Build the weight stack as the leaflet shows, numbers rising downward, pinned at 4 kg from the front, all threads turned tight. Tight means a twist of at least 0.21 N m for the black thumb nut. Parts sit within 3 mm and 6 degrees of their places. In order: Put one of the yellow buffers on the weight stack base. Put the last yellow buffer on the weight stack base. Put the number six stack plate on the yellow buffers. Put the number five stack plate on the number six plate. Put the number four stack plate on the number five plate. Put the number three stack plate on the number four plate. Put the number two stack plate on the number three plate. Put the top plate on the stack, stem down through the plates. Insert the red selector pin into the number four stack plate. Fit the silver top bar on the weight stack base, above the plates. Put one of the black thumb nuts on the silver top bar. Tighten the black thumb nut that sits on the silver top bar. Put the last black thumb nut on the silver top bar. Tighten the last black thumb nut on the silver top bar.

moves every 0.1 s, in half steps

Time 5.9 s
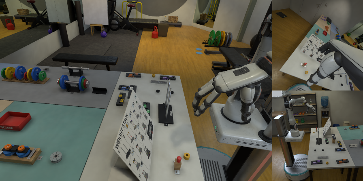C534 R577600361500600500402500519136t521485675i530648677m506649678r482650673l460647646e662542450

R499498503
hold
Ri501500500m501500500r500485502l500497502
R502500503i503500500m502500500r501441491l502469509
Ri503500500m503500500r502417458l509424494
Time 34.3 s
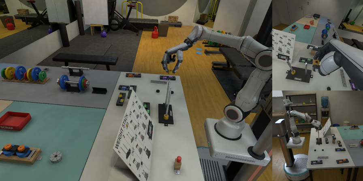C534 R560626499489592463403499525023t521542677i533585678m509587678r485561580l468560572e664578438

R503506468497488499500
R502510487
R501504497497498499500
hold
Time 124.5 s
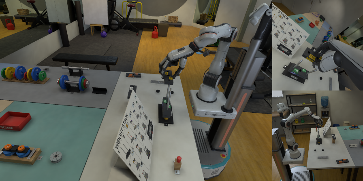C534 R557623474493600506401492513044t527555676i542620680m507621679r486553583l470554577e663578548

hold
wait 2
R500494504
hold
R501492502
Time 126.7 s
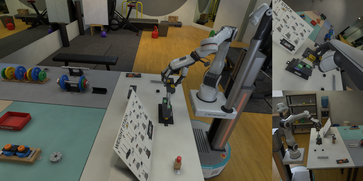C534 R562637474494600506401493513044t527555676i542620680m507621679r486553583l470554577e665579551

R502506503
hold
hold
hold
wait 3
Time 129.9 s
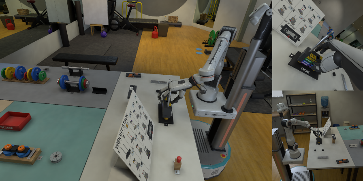C534 R563674474484598511402483513060t520557674i544635680m508643679r486553583l470554577e661578547

Rt500511495i501502500m500496500
Rt501512495
Rt501513495
Rt502514495
hold
R495496503t503514494
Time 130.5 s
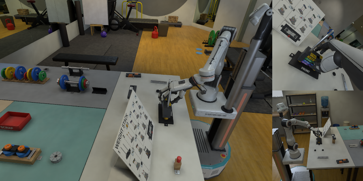C534 R563674474485598511402483513057t521560673i545637680m508640679r486553583l470554577e661578547

R495494503
R498486501t503514494
R500472500t503514495
R500446500t504513495
R498424501t503510496
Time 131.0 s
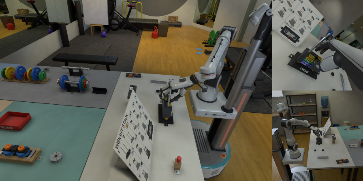C534 R563669473484598511402483513046t524571669i545637680m508640679r486553583l470554577e662578549

R499410503t501494503i496501500m499500500
R499398503t500486506i492502499
R491396505501504497500t500486506i492502499
R478402510501508497500t500490504i492502499m499500499
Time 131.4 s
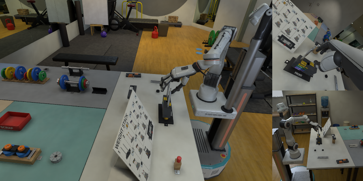C534 R563647474485598511402483514057t525560674i537638679m507640679r486553583l470554577e665579552

R448428523499516494500t500494502i493502499
R423454539498526492500t500496502
R415480558498532492500t500498501
R422496572497534495500i499500500
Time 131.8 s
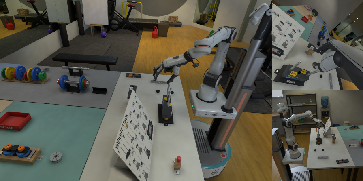C534 R549636481493599511405490531065t525554677i530640678m506640678r486553583l470554577e659578543

R434510586499536498500
R445518593500534500500
R455524599500534500500
R462528600501534502500
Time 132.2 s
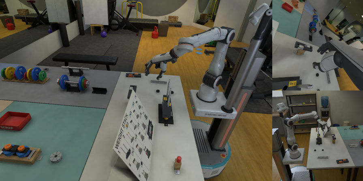C534 R537639498497599510415493551065t525554677i530640678m506640678r486553583l470554577e654578539

R467530599501532502500
R469532598501530502500
R471536599502530503500
R474536600502532503500
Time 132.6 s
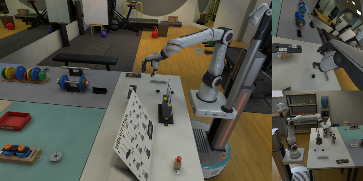C534 R529646522500600509431493572065t525554677i530640678m506640678r486553583l470554577e650578538

R477536601502530503500
R477536601502530503500
R477536601504530502500
R477536601504530502500
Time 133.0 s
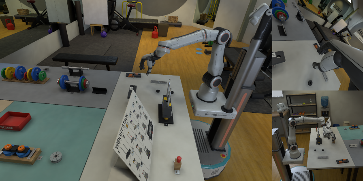C534 R524653541501600509447493585065t525554677i530640678m506640678r486553583l470554577e643579538

R478534598502528503500
R479534600502528503500
R479534600504528502500
R479536600504528502500
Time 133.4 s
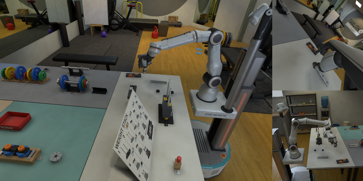C534 R518662565502600509469492595065t525554677i530640678m506640678r486553583l470554577e634581540

R478536598504526502500
R478536598504526502500
R479538597504526502500
R481542596504526502500
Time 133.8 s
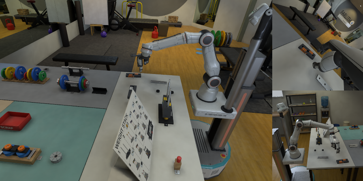C534 R513670586503600509489491599065t525554677i530640678m506640678r486553583l470554577e621586544

R482544586504522502500
R484546573504518502500
R491538549504514502500
R496528525
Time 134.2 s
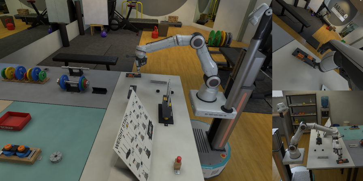C534 R509679602504599510503490599065t525554677i530640678m506640678r486553583l470554577e610592549

R499514507
hold
hold
hold
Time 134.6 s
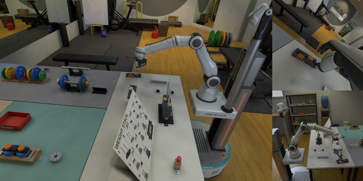C534 R509681603503599511504489599065t525554677i530640678m506640678r486553583l470554577e609592549

hold
hold
R503498498
hold
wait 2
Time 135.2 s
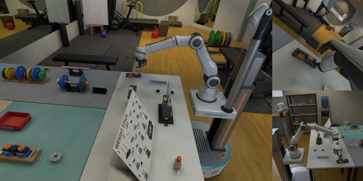C534 R509681603503599511504489599065t525554677i530640678m506640678r486553583l470554577e610592549

R493506499
R482514501500502500500
R464526502
R452534504
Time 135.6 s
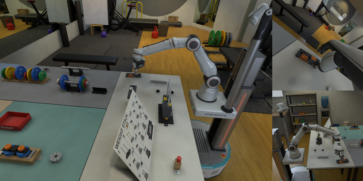C534 R503686603504599511505489599065t525554677i530640678m506640678r486553583l470554577e605596549

R458538503
R471536502
R487534501
R497532499
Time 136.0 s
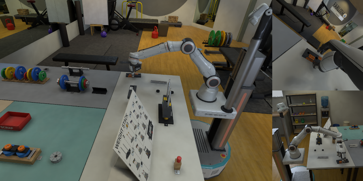C534 R497694604504599511505489599065t525554677i530640678m506640678r486553583l470554577e597602550

R500528500
R502522499
hold
R503510501t501503498
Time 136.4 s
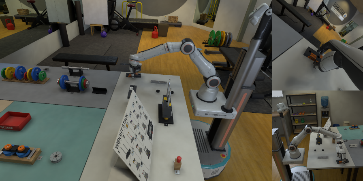C534 R497697603503599511505489599063t524556676i530640678m506640678r486553583l470554577e596603550

Rt500502498
Rt500501498
Rt500501499i500494500m500489500
Rt501496502i501483503m499483500
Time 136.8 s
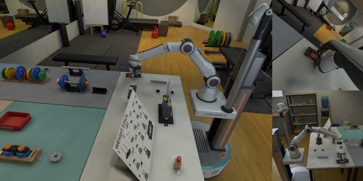C534 R497698603503599511505489599055t524558673i530636678m506634678r486553583l470554577e596603550

Ri502483502m498489502
Rt504519494i504482501m499483498
Rt506528489i504482500m500483498
Ri504482500m502483498
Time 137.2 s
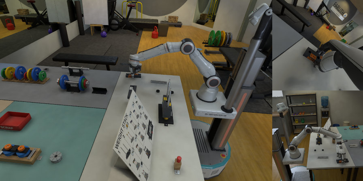C534 R497697604503599511505489599044t526560674i534625680m505626678r486553583l470554577e596603550

Ri504482500m503483498
Ri504482500
Ri504482500
hold
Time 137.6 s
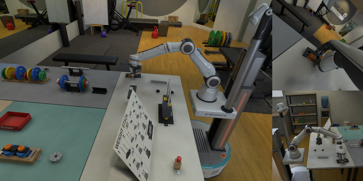C534 R497697604503599511505489599044t527560674i540624680m508626678r486553583l470554577e596603550

hold
R502498499
R502490499
R502480499
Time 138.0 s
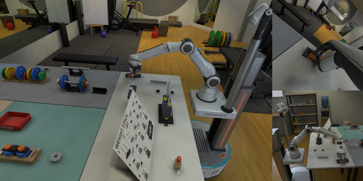C534 R497697604504599510505490599044t528559675i542623680m509625678r486553583l470554577e596603550

R502468499
R500450500
R500442500
R502446499
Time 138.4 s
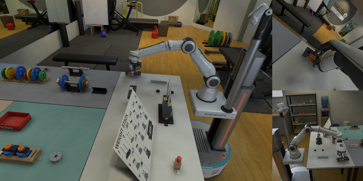C534 R497689603503599510505490599044t529558675i542622680m509624678r486553583l470554577e598601550

R503462501
R501478502
hold
R502494499
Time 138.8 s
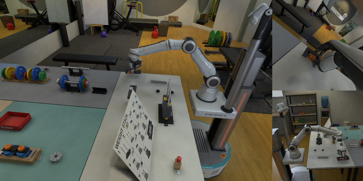C534 R497686604503599510505490599044t529558675i542622680m509624678r486553583l470554577e599600550

R502492499503500501500
hold
R503490498
R505482493503498501500
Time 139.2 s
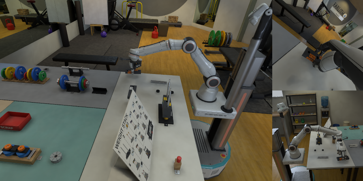C534 R497686604503599510505489599044t529558675i542622680m509624678r486553583l470554577e599600550

R509470483503494501500
R521458460502488499500
R533452437502482499500
R543450418500476500500
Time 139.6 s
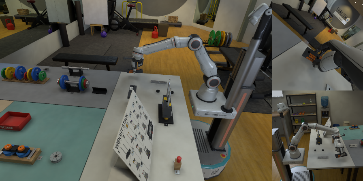C534 R502678593502599511493489599044t529558675i542622680m509624678r486553583l470554577e607594546

R545452410499472498500
R544454408501472497500
R543456411501472497500
R545452410499472498500
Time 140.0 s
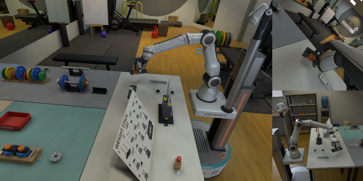C534 R512669573501599512472489595044t529558675i542622680m509624678r486553583l470554577e624584541

R545448410497472499500
R544448412499472498500
R543450413499472498500
R541448414496472498500
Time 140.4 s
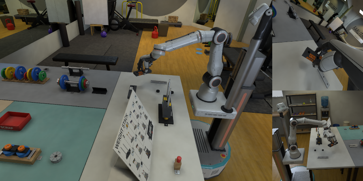C534 R521660553499599511452490587044t529558675i542622680m509624678r486553583l470554577e641579539

R542446412496472498500
R543446413499472498500
R543448413499472498500
R541448414497470499500
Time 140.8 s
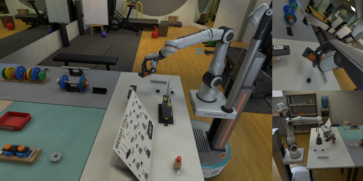C534 R530650534498599510434491575044t529558675i542622680m509624678r486553583l470554577e653578541

R540446413497470499500
R542446412497470499500
R542448412497470499500
R542446412497470499500
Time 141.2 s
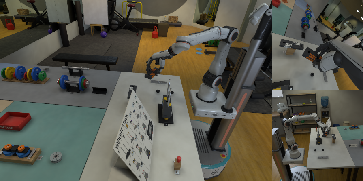C534 R540640514496600509419492557044t529558675i542622680m509624678r486553583l470554577e662578544

R542446412497470499500
R541446414497468499500
R541446414497468499500
R542446412497470499500
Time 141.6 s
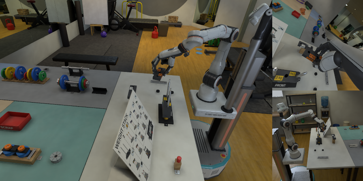C534 R549629494495600507407492537044t529558675i542622680m509624678r486553583l470554577e665578547

R541448410498470501500
R539456418498470501500
R537464424497472499500
R526482448497480499500
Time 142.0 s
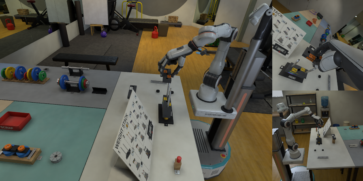C534 R557622477493600506402492517044t529557675i542622680m509623678r486553583l470554577e663578548

R514498471498488501500
R506502490
hold
hold
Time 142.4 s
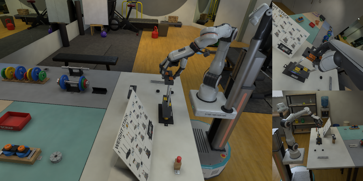C534 R558623474493600506401493513044t529557675i542622680m509623678r486553583l470554577e663578548

R499492503498500501500
hold
hold
R501492502498500504500
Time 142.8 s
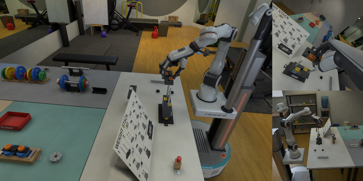C534 R558623474494600505401493513044t529558675i542622680m509623678r486553583l470554577e663578548

hold
R505494501
R510498501
R515502503
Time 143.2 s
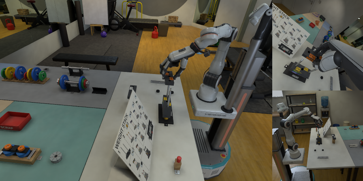C534 R559624474493600504401492513044t529558675i542622680m509623678r486553583l470554577e664578549

R518506503
R517512502
R513514499
R509514500
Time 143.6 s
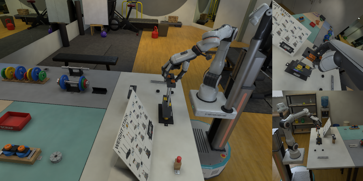C534 R562628474493600504401492513044t529557675i542622680m509623678r486553583l470554577e665579551

R504512502
R502512503
R502512503
R502514503
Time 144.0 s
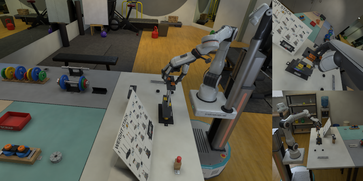C534 R562633474493600504401492513044t529557675i542622680m509623678r486553583l470554577e666579552

R502516503
R502518503
R501518502498500501500
R501510502
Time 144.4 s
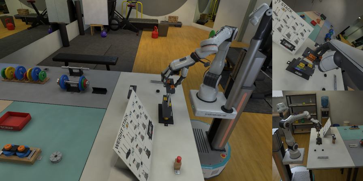C534 R562638474493600504401493513044t529557675i542622680m509623678r486553583l470554577e666579552

R502502503
hold
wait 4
R500490504
hold
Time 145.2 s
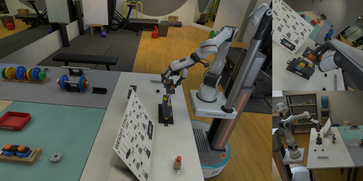C534 R562639474493600504401493513044t529557675i542622680m509623678r486553583l470554577e666579552

hold
hold
R501504502
R501516502502500503500
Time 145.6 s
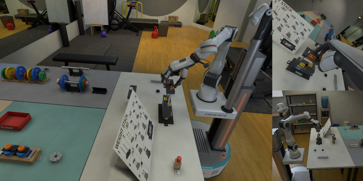C534 R562640474493600504401493513044t529557675i542622680m509623678r486553583l470554577e666579552

R501532502504500507500
R503540501506500510500
R503548501506500510500
R503554501506500510500
